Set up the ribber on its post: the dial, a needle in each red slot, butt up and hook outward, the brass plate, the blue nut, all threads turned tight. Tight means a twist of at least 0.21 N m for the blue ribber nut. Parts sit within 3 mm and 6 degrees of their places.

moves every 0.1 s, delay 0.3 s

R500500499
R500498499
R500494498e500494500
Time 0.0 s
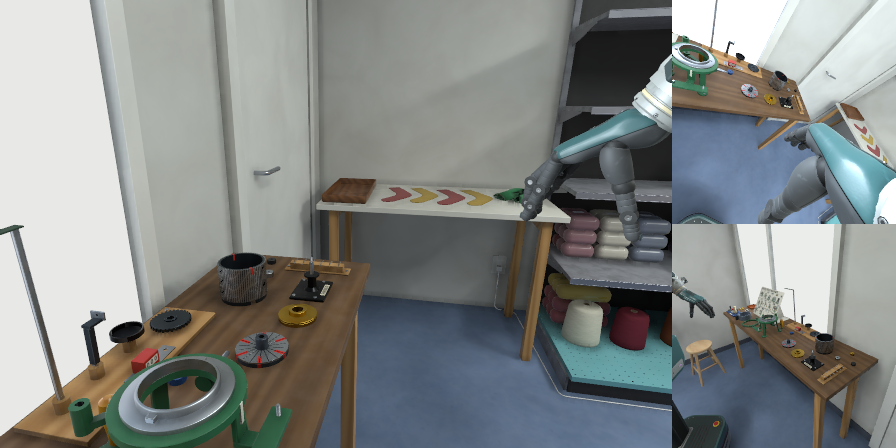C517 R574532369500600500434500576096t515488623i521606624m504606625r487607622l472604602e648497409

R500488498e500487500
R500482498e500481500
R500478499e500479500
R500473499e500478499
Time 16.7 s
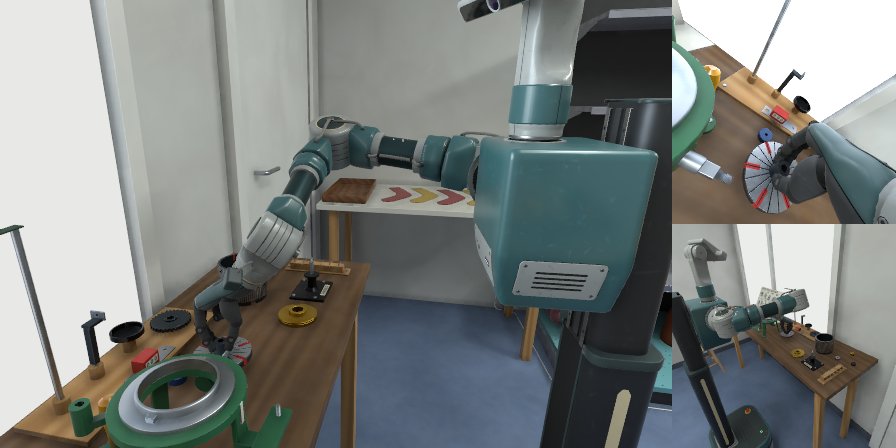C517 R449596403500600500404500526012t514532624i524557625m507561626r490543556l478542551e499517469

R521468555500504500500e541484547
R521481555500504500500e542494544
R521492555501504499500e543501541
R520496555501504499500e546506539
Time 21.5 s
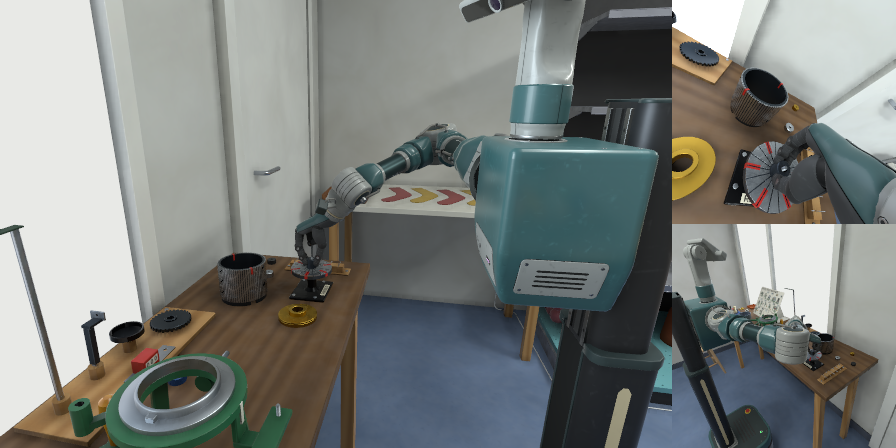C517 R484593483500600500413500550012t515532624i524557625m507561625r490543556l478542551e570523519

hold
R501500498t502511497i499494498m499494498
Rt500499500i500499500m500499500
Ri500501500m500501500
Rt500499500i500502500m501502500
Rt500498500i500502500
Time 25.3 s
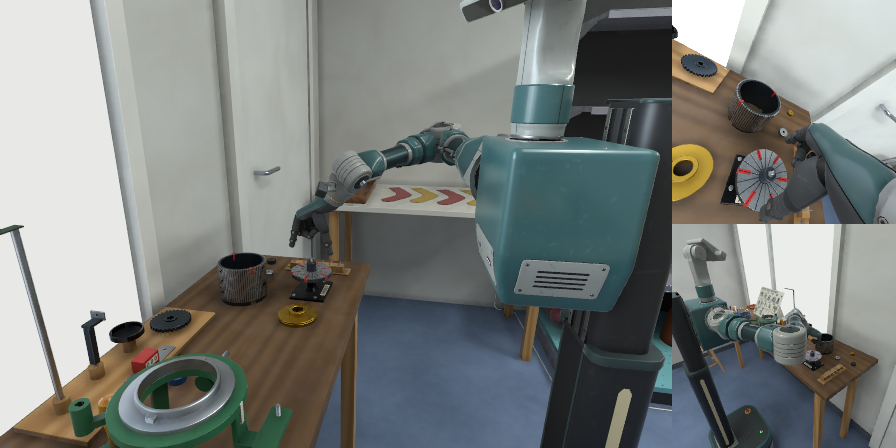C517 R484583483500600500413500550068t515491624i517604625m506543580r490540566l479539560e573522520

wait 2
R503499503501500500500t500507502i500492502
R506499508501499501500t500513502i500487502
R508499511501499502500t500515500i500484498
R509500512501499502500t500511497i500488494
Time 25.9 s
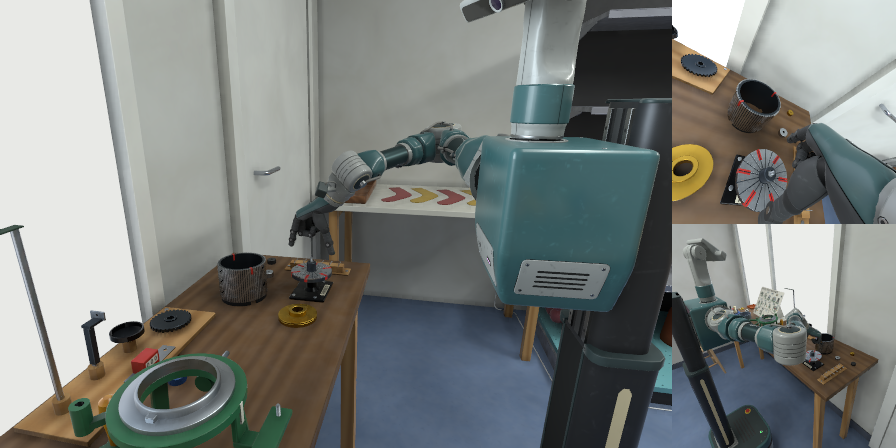C517 R484583483500600500413500550071t515488623i515606624m506543575r490540566l479539560e573523520

R509500512502498502500t500509492i500489487
R509499513502498502500t500511485i501489485
R510499513501499502500t501510486i502490489
R509499513501499503500t501510490i501490495
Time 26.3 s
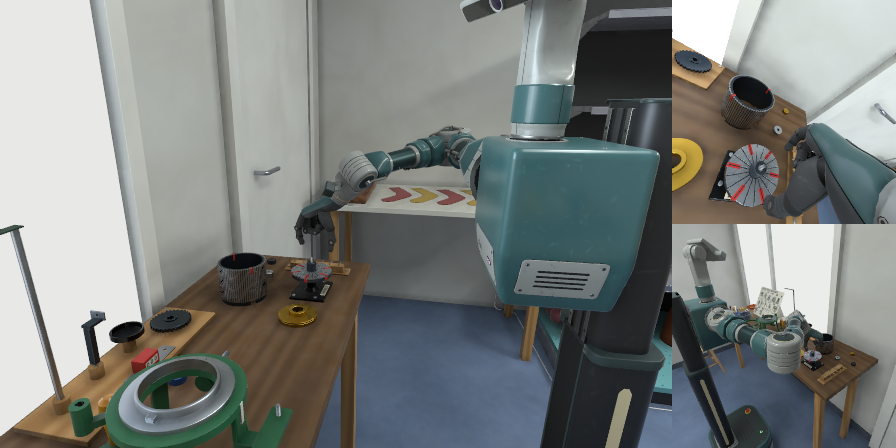C517 R487583488498600501413497549045t515505623i515586621m506543575r490540566l479539560e579525520

R509500513501498503500t501511495i501491499
R509499513502498502500t501509498i501488500
R510499513502499502500t501510499i501488500
R509499513501499502500i501489500e523513494
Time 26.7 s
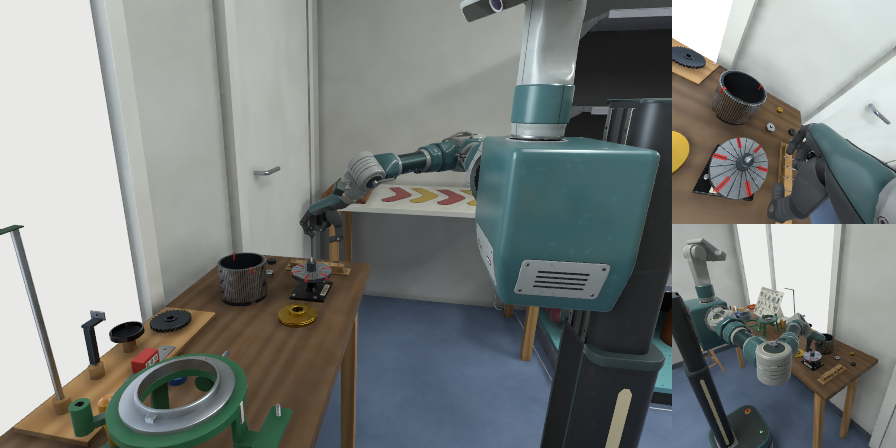C517 R491583494494600503412493546025t516518608i517573608m506543575r490540566l479539560e589529519

R509500513501498502500t501505500i501494500
R509499513501498503500t500506500
R510500513501499502500t500507500
R509499513501499502500t500499499i501496498m500500499l500500499
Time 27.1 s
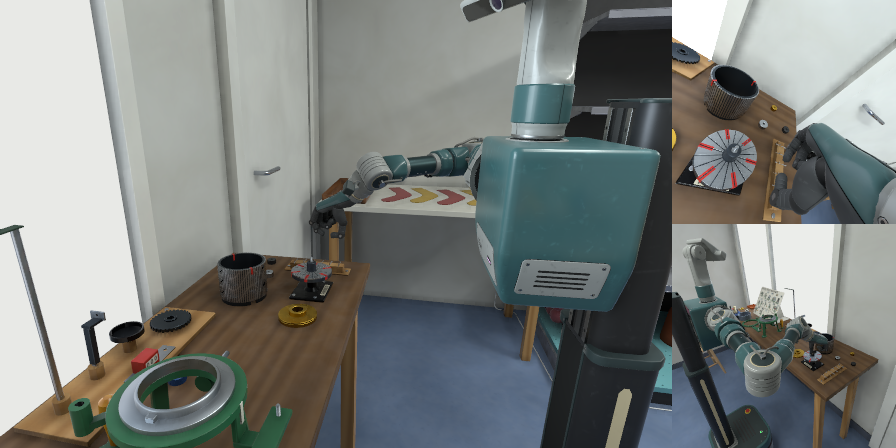C517 R495583500491599505411490544007t517529606i518559608m506543575r490540566l479539560e598533517

R509499513501498502500t500498500i500499500m500501500l500501500
R509500513502498503500t500502500l500501500
R509505512t500503500l500500501
R509510512501499502500t500504500
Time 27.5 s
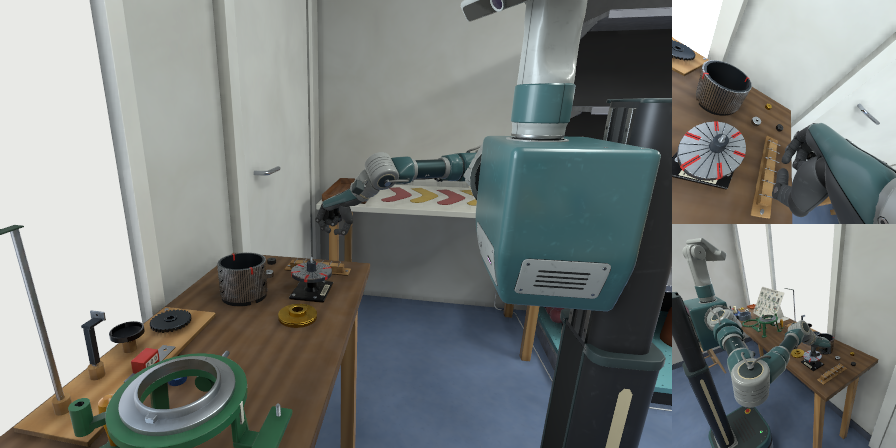C517 R498583506488599506410486542001t517533606i519556607m506543574r490540566l479539559e606537514

R509516513501498503500t501503498i501496498m500500499r500500499l500500499
R509521513501498503500t500501500i500500499m500499500r500500501l500500499e516507491
R507523511501499502500e511505494
R505523508501499501500i499502501r500500501e507504496
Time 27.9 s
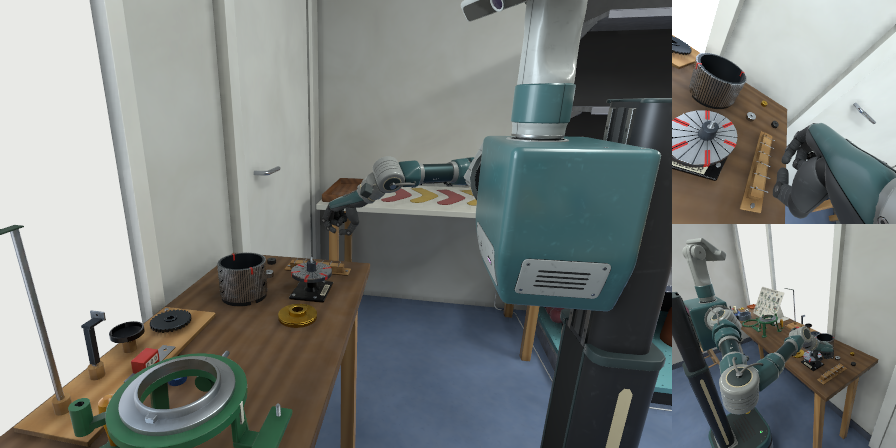C517 R502586511484599507410483540000t517536606i519557608m506544574r490540566l479539560e613540511

R503522504e503503498
R502522501e500504499
R500519499
R500515499
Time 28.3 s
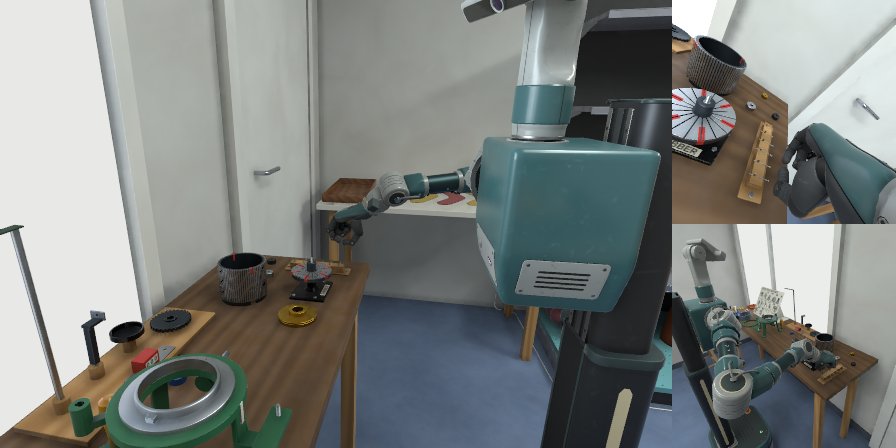C517 R504595516482598508409480537000t518536606i519557608m506543574r490540566l479539559e617542508

R500509499
hold
hold
hold
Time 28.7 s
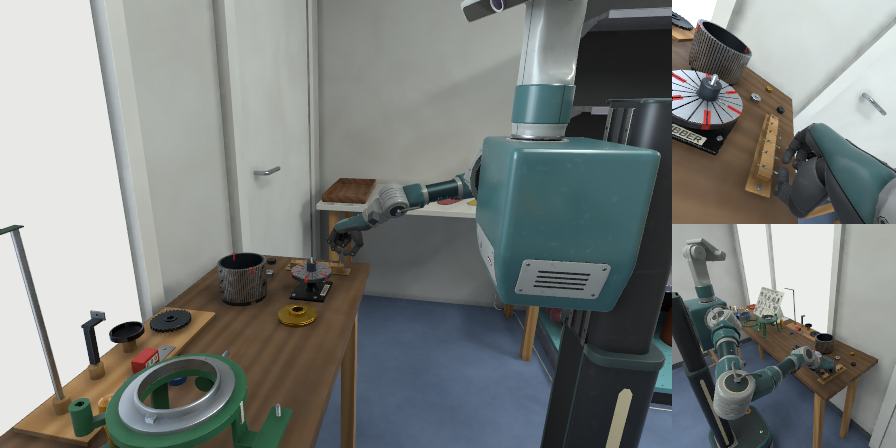C517 R505603516482598508409480537000t518536606i518557608m506543574r490540566l479539559e617543508

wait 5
R498502496500500501500
R496506493500501501500
R494511490
R494514490
R496512493
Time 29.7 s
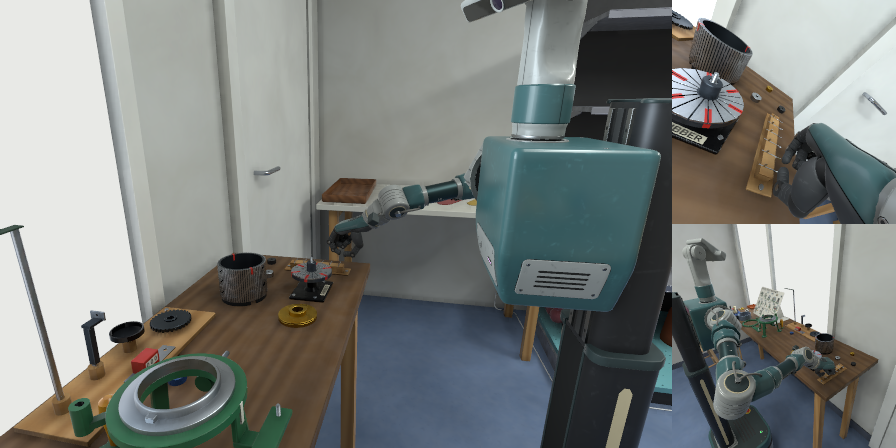C517 R504604516481598508409480537000t518536606i518557608m506543574r490540566l479539559e616543508

R498508497
hold
hold
R501501499
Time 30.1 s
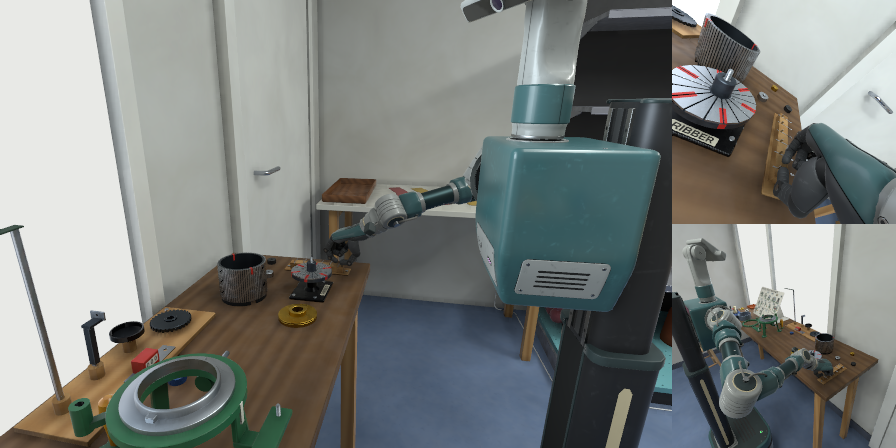C517 R502609513481598508410479538000t518536606i518557608m506543574r490540566l479539559e613544510

hold
Rt500500501
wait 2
Rt500504501i501495500
hold
R500501499i501495499m500501500
R500502499t500499500i500499499
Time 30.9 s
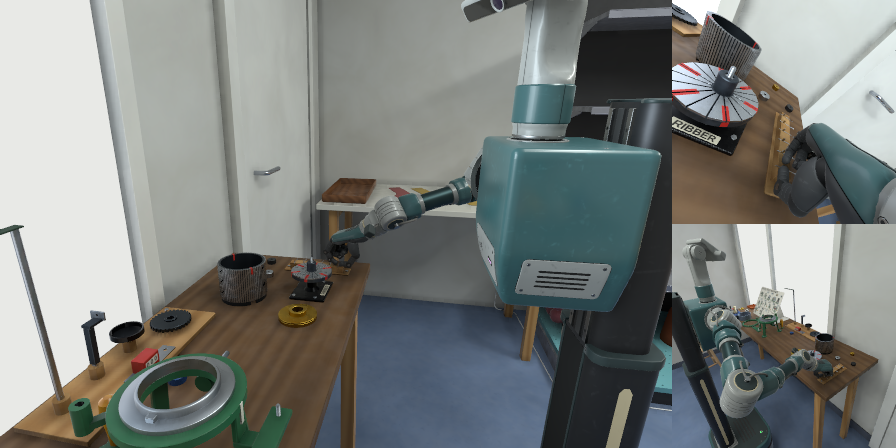C517 R502609512481598508410479538000t518538606i518557608m506543574r490540566l479539559e612544510

R499502500t500501499i500497498m500500498r500500498l500500499
Rt500501499m500500497r500500497l500500497
Rm500500497
Rm500500497r500500497
